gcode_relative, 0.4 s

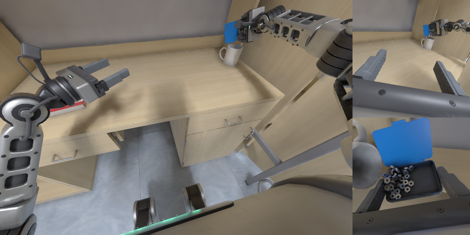R 740 -528 171, 90 -25 -36, 40 15 91, 92. L 483 81 171, 64 -77 0, -77 -64 0, 88. Camera 114 -18 347, 62 -15 -77, -24 -97 0

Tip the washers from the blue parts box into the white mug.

T1 G91 G1 X-1.1 Y3.6 Z3.4 A-4.3 B-1.6 C2.2 S81.5
